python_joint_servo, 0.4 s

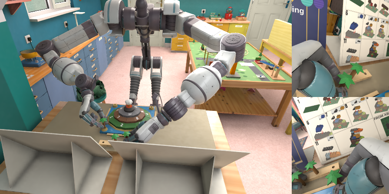R joints 82 57 -76 115 18 -38 125, 747 -115 61, 26 74 -62, 92 -38 -6, 1, tips 21 42 153, 24 73 156, 9 55 79. L joints 111 41 -109 87 128 -13 17, 815 27 44, -20 -74 -65, -98 21 6, 0, tips 22 -43 153, 25 -72 155, 9 -54 86. Torso joints 397. Base. Camera 1430 183 648, -85 -10 -52, -12 99 0
right.servo_j([1.431, 0.995, -1.321, 2.005, 0.314, -0.669, 2.178])
right.gripper.move(0.001)
right.move_thumb(0.021, 0.042, 0.153)
right.move_index(0.024, 0.073, 0.156)
right.move_middle(0.009, 0.055, 0.079)
left.servo_j([1.939, 0.721, -1.894, 1.519, 2.229, -0.225, 0.289])
left.gripper.move(0.000)
left.move_thumb(0.022, -0.043, 0.153)
left.move_index(0.025, -0.072, 0.155)
left.move_middle(0.009, -0.054, 0.086)
torso.move(0.397)
base.move(0.000, 0.000, 0.000)

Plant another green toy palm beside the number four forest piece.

right.gripper.move(0.011)
right.move_thumb(0.021, 0.036, 0.153)
right.move_index(0.023, 0.079, 0.155)
right.move_middle(0.009, 0.055, 0.083)
left.servo_j([1.940, 0.720, -1.894, 1.518, 2.229, -0.226, 0.290])
left.move_thumb(0.022, -0.048, 0.151)
left.move_index(0.025, -0.067, 0.153)
left.move_middle(0.009, -0.054, 0.084)
